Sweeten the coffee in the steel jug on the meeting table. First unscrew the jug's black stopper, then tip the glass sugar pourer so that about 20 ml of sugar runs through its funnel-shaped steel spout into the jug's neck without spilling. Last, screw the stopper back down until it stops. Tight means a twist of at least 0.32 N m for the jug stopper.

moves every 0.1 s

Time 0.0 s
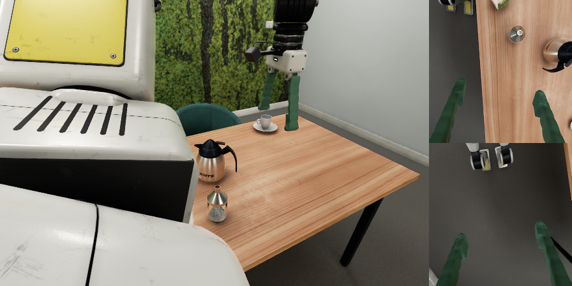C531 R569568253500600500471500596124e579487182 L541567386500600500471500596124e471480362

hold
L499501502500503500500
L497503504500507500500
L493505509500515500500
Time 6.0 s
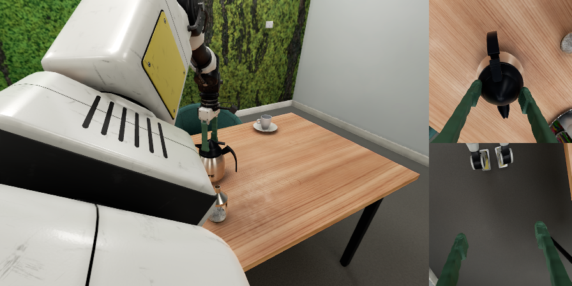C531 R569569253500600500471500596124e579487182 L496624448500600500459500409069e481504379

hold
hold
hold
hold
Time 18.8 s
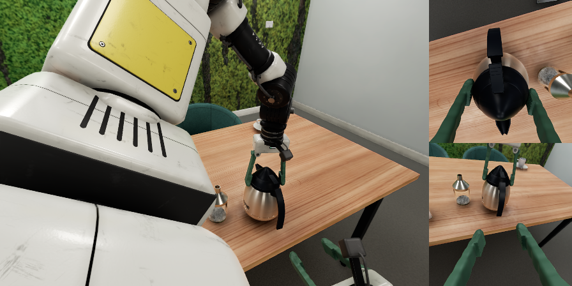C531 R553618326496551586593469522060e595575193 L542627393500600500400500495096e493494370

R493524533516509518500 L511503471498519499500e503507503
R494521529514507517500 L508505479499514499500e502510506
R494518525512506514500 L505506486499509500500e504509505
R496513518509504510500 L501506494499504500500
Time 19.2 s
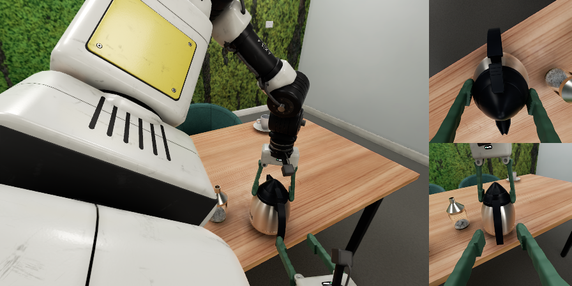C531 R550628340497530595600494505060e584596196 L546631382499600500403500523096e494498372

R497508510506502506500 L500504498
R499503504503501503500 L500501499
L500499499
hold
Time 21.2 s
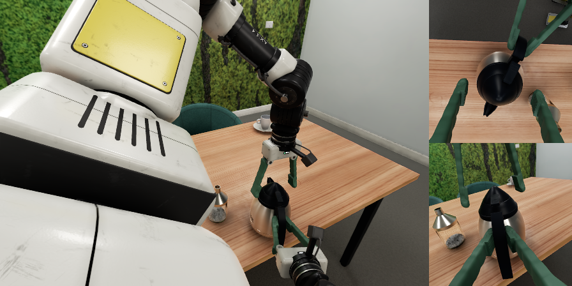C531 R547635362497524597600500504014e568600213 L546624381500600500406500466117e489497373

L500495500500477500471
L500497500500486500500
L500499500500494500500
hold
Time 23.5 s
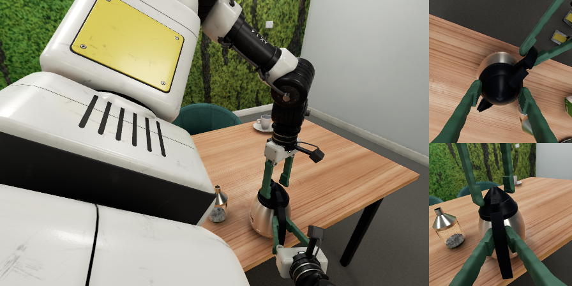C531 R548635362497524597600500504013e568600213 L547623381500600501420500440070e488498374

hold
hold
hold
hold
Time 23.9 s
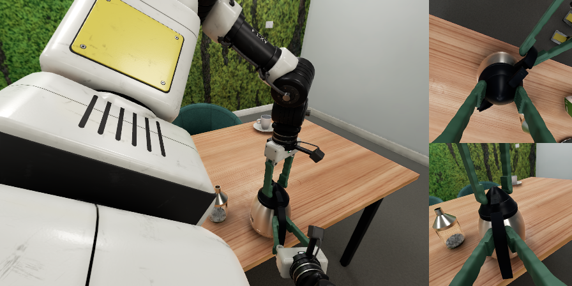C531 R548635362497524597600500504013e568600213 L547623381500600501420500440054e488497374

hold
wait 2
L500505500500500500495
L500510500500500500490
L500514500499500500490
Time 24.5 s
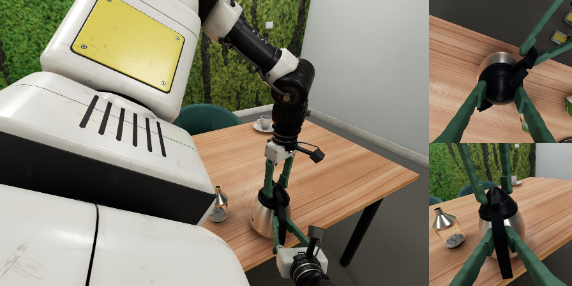C531 R548635362497524597600500503013e568600214 L547623381500600501420501440053e489498374

L499518500499499500490
L499519501
hold
L499519501500495500500
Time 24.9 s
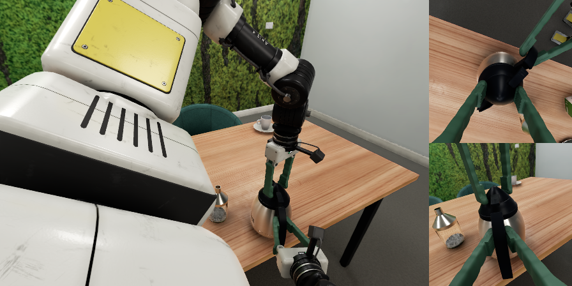C531 R548635362497524597600500503013e568600214 L548623382500600501420500440052e490498375

L499519501500491500500
L499519501500485500500
L499519502500479500500
L499519502500472500500
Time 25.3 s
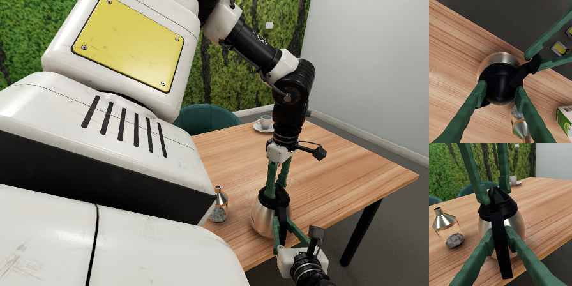C531 R548635362497524597600500503013e568600214 L548623381500600501435500424052e489499375

L499519501500466500500
L499518501500458500500
L499516501500453500500
L499515501500451500500
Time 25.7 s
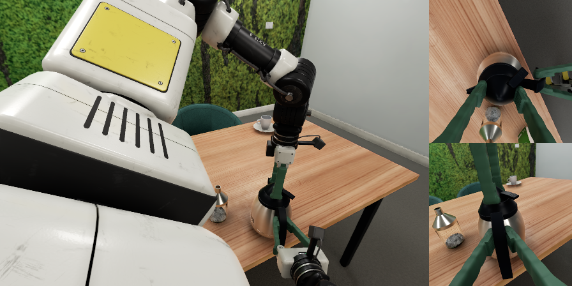C531 R548635362497524597600500503013e568600214 L547623381499600500491500400052e487502377

L499513501500451500505
L499512501500451500500
L499510501500451499500
L499509501501450500500
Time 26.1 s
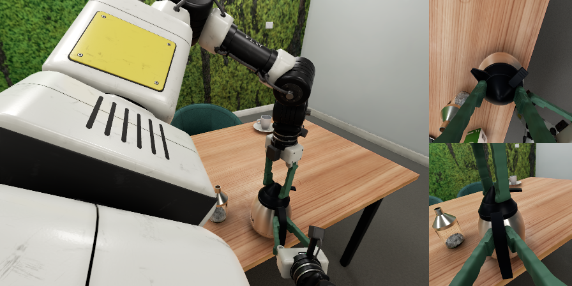C531 R548635362497524597600500503013e568600214 L547623381500600500559500419052e484505380

L499507501500450500500
L499507501500451500500e496514507
L499507501500451500500e497514507
L499507501500451500500
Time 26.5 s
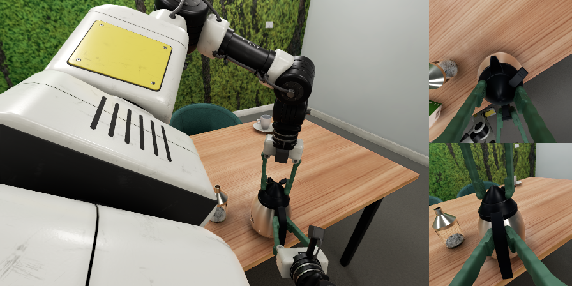C531 R548635362497524597600500503013e568600213 L547623381500600500598500478052e482509382

L500507501500451500500
L500507501500451500500
L500507501500451500500
L500507501500451500500
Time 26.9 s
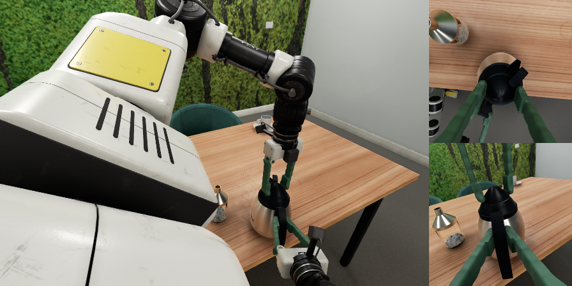C531 R548635362497524597600500503013e568600213 L547622381500600500588500547052e482512383

L500507501500451500500
L500507501500450500500
L500507501500450500500
L500507501501451500500
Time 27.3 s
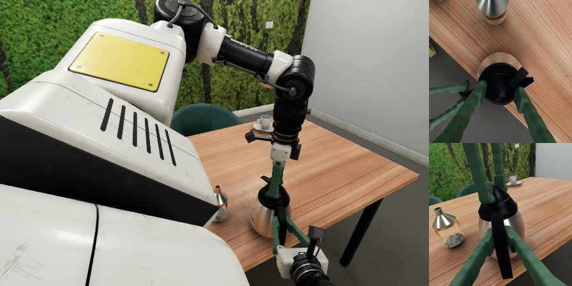C531 R548635362497524597600500503013e568600214 L547622381499600500535500594052e481515384

L500507501501451500500
L500507501501451500500e498513505
L500507501501451500500e499511504
L500507501500451499500
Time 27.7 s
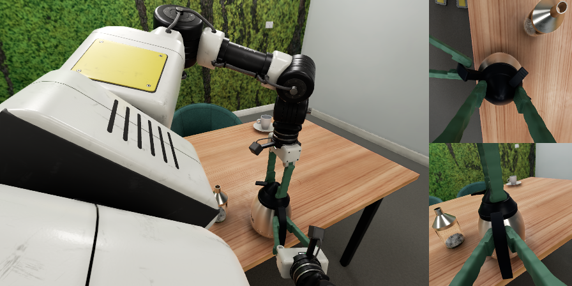C531 R548635362497524597600500503013e568600213 L547622381499600500465500594052e480518385

L500507501501452499500
L500507502501461500500
L500507502500472500500
L499507501500484500500
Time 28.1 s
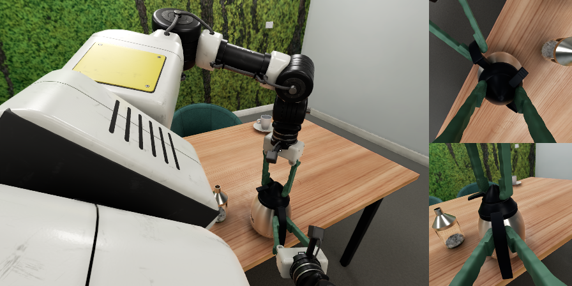C531 R548635362497524597600500503013e568600214 L547622381500600500426500567052e479519386

R499500501 L499507501
hold
L499507501500499501500
hold
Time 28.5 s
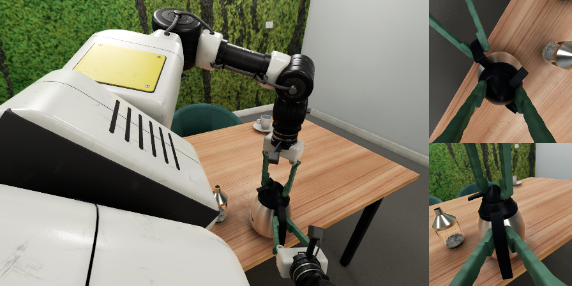C531 R548635362497524597600500503013e568600214 L547622381500600501423500563052e479519386

hold
L499504501500500501521
L499502500
hold
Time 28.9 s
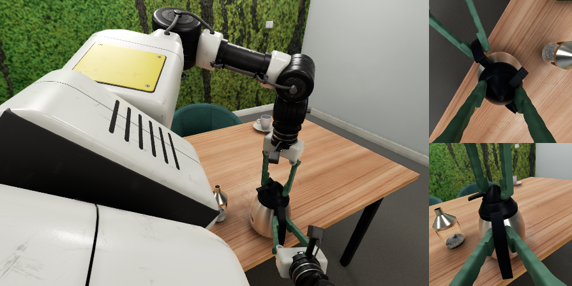C531 R548635362497524597600500503013e568600213 L547622381500600501422499563052e479519386

hold
L500502500500499500500
L500503500
L500504500500499500500
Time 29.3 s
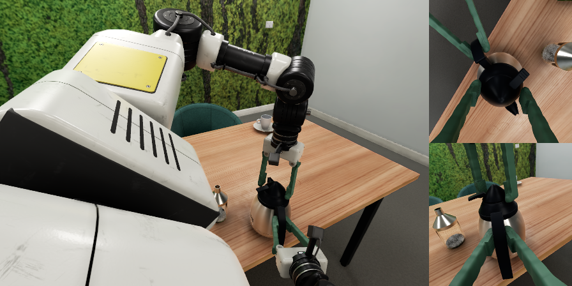C531 R547635362497524597600500503013e568600213 L547623381499600501422499562073e480519386

L500504500500499500500
hold
hold
L500500500500500500460
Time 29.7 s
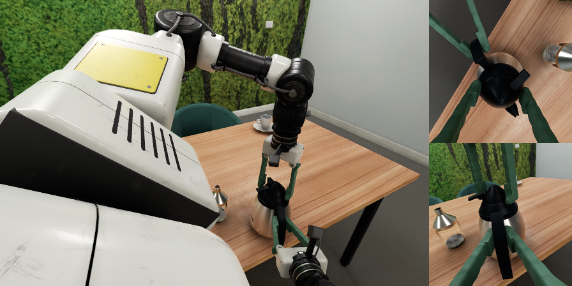C531 R547635362497524597600500503013e568600213 L547624381499600501421499562073e480520386

L500500500500500500460
L500500500500500500460
L500500500500500500460
L500502500500500500490
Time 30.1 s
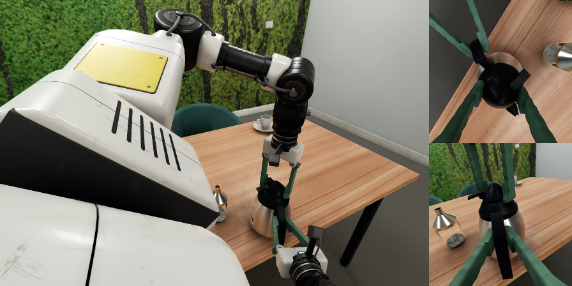C531 R548635362497524597600500504013e568600213 L547623381499600501421499562060e480520386

L500502500500500500490
L500502500500500500490
L500500500
L500497500
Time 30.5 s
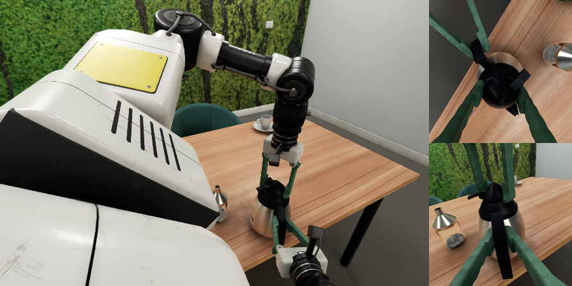C531 R547635362497524597600500504013e568600213 L547623381499600501421499562059e480519386

hold
hold
hold
hold
L500498500
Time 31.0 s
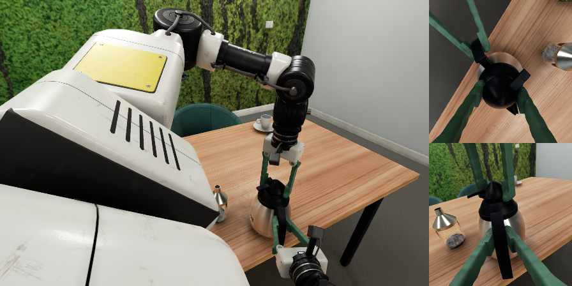C531 R547635362497524597600500504013e568600213 L547623381499600501421499562059e480519386

L500495500
L500490500
L500486502e497487496
L499484508500503500500e497485495
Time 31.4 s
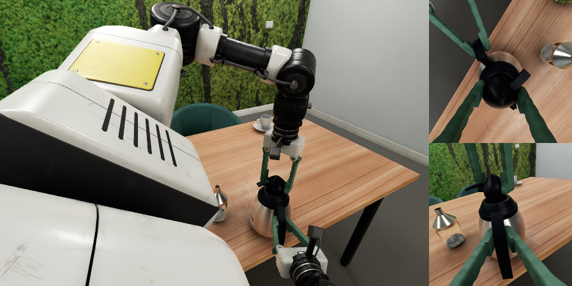C531 R548635362497524597600500504013e568600213 L547619381500600501421499562059e479517385

L497485516500507500500e495485495
L494491529500513500500e495489496
L493498540500520500500
L492504547500524500500
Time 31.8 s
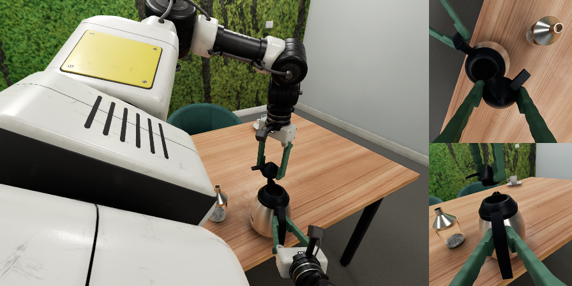C531 R548635362497524597600500503013e568600213 L544615395500600500438500579059e477512384

L491508548501525500500
L492516544501525500500
L493525539501525501500
L494535532501525500500
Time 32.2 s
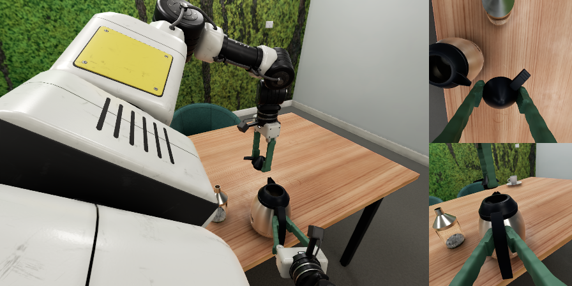C531 R548635362497524597600500503013e568600213 L541623413499600500471500596059e480515384

L495541527501524500500
L495545524501523500500
L496545522501522499500
L497543517501520499500
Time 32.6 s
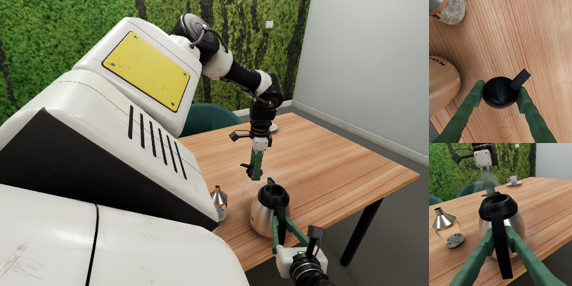C531 R547635362497524597600500503013e568600213 L538642424499600500504500600059e487523386

L498540512500517499500
L499533505500513499500
L500526501501509499500
L501518500501505500500
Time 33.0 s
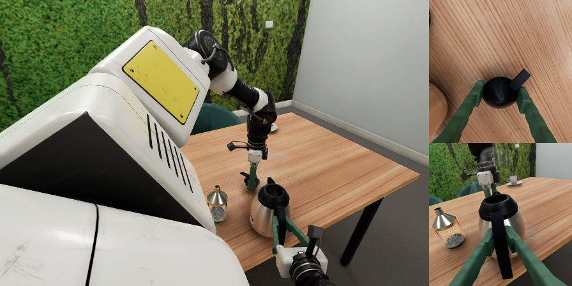C531 R548635362497524597600500504013e568600213 L538656426499600501522500598059e492531386

L500512499500502500500
L500507499
L499504500
hold
L500501499
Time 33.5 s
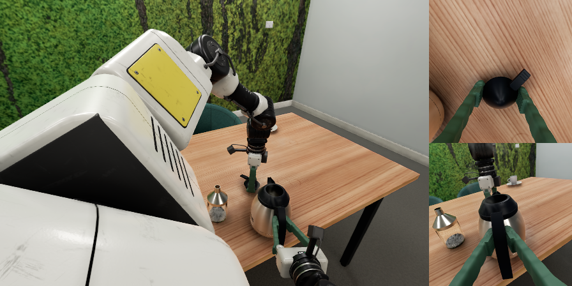C531 R548635362497524597600500504013e568600213 L538658426500600500523500597059e493533386

hold
hold
L499500500
L498499501500500500526
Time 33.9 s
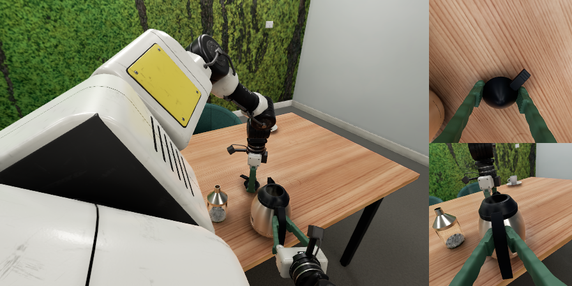C531 R547635362497524597600500503013e568600213 L538658426500600501523500597059e493533386

hold
hold
hold
hold
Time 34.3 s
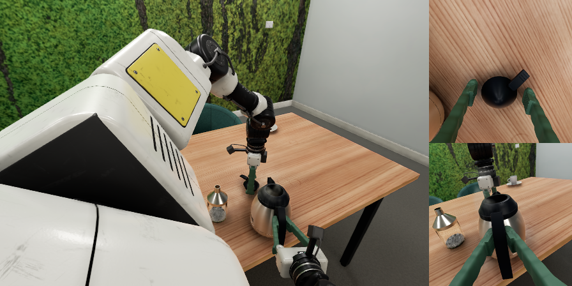C531 R548635362497524597600500503013e568600213 L538658426500600501522499597085e492533387

hold
L500499500
L500496500
L500492500
L500485500
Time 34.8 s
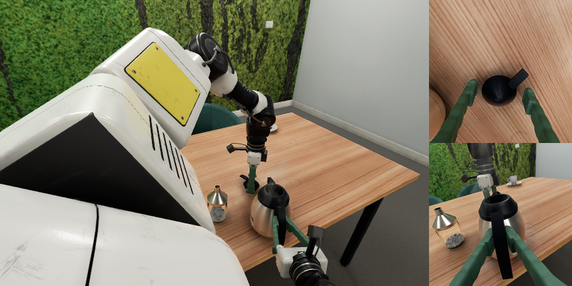C531 R548635362497524597600500503013e568600213 L538656426500600501522499597085e492531386

L499479499499501500500
L498476498497503499500
L494477496495505499539
L489482494491510499500
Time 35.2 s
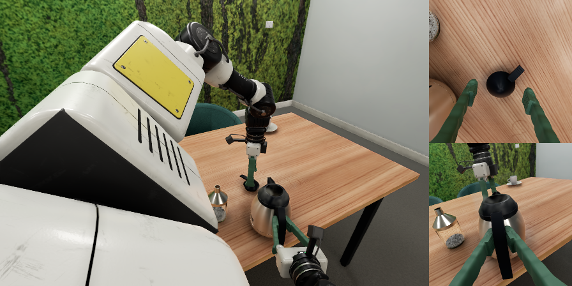C531 R548635362497524597600500503013e568600213 L537647425501600497526503596085e487526386

L485488491488514497500
L482493489485517496500
L480496488483519494500
L479497487483519493500
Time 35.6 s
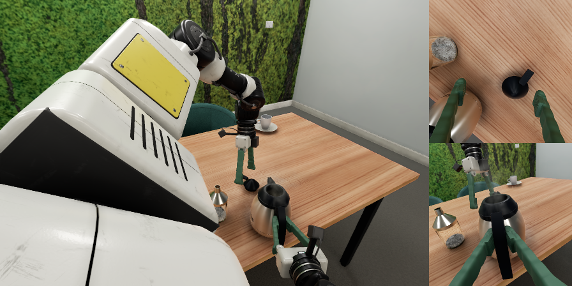C531 R548635362497524597600500503013e568600213 L529643421504597476550519585124e484526387

L479497487483519492500
L479496487483518491500
L479497487483518489500
L478497487483517488500
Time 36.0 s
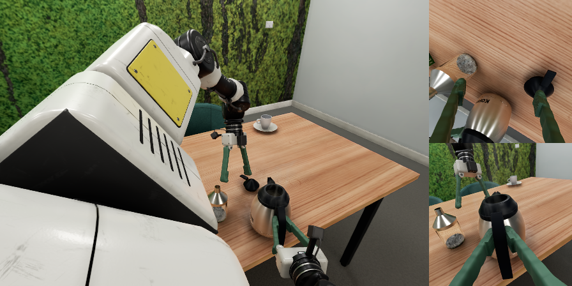C531 R547635362497524597600500503013e568600213 L520641415507587451574529561124e484531388

L478496487484516487500
L479496487484515486500
L480496488484515484500
L479496488484514483500
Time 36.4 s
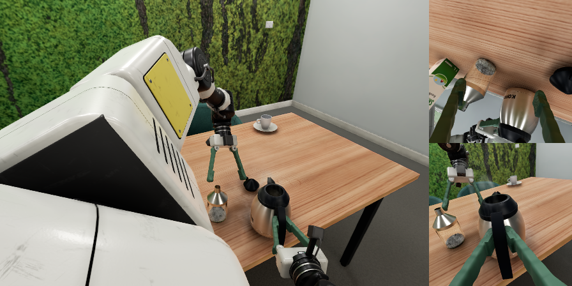C531 R548635362497524597600500503013e568600213 L511640410509571430591522535124e483540390

L479495488484513483500
L480496489485511485500
L484497491488508487500
L488497493491505490500
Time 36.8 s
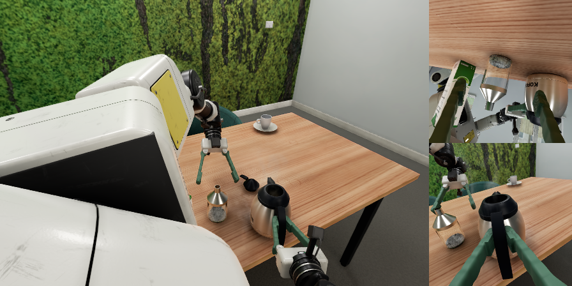C531 R547635362497524597600500504013e568600213 L503638405510552415599506515124e478552390

L493497495494503493500
L497499498
hold
L500500500500500500500
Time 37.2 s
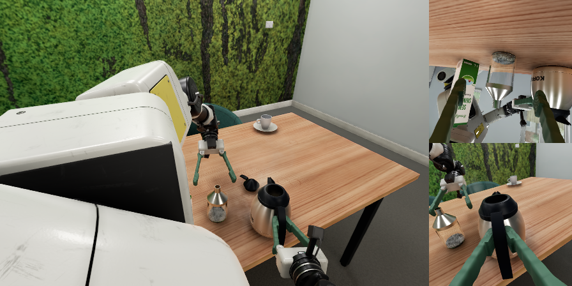C531 R548635362497524597600500503013e568600213 L501637404511547413599500512124e477555391

hold
L500501499500500500476
L501503495
L501506490
L502510482
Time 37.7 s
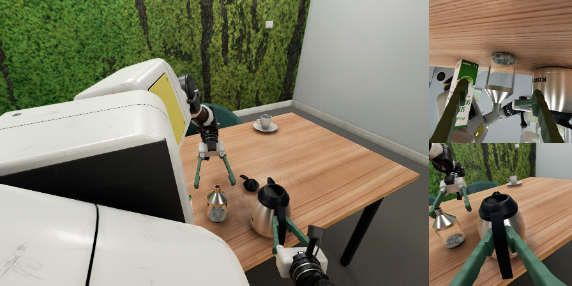C531 R548635362497524597600500503013e568600213 L501639401511547412599500512111e476554391

L503514475
L504515473500501500500
L504515474
L503512478
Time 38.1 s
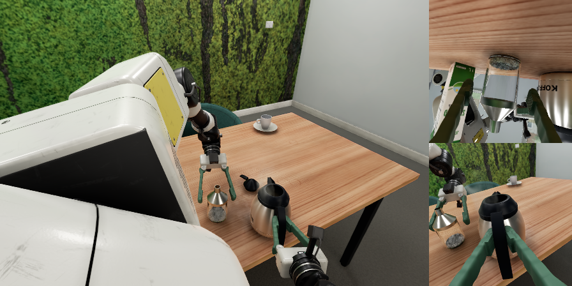C531 R547635362497524597600500503013e568600213 L503645390510547412599500511100e475550391

L501509483
L501506490
L501503494
hold
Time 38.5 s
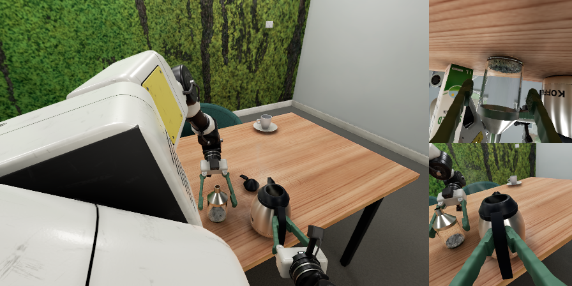C531 R547635362497524597600500503013e568600213 L503648385510547412599500511100e474548391

L500500499
hold
L500500500500500500460
L500500500500500500460
L500500500500500500460
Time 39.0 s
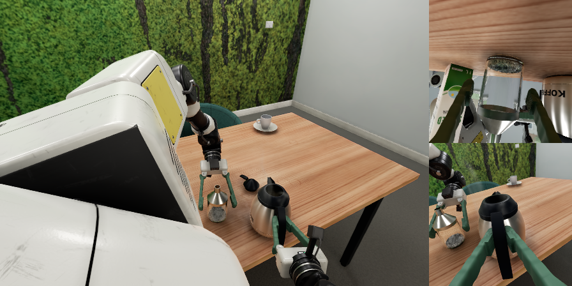C531 R547635362497524597600500503013e568600213 L503648385510547412599500511094e474548391

L500500500500500500460
L500500500500500500460
L500500500500500500460
L500500500500500500490
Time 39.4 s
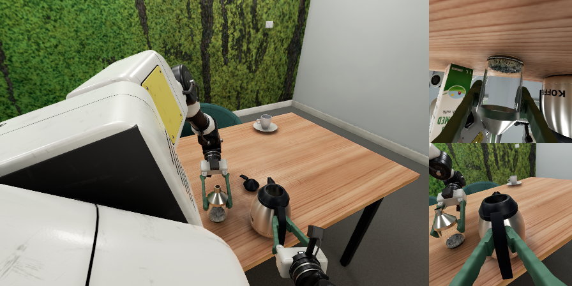C531 R548635362497524597600500503013e568600213 L503648385510547412599500511065e474548391

L500500500500500500490
L500500500500500500490
hold
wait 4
L500498500
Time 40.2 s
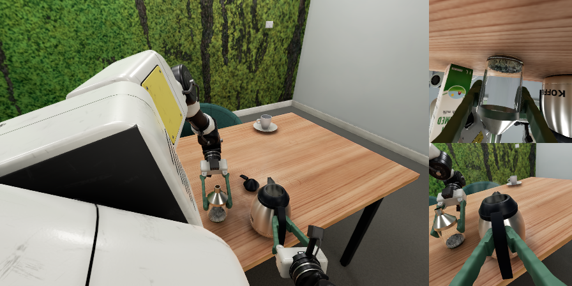C531 R548635362497524597600500503013e568600213 L503648385510547412599500511065e474548391

L500493500
L500483500
L501473500
L501466500
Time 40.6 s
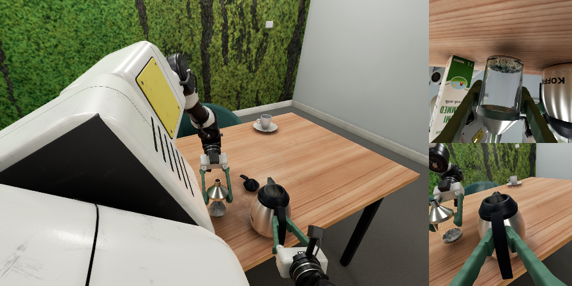C531 R548635362497524597600500504013e568600213 L504639385511548413599500512065e473542391

L501463500
L502461500499500500500
L505459500499499499500
L507459500500498499500
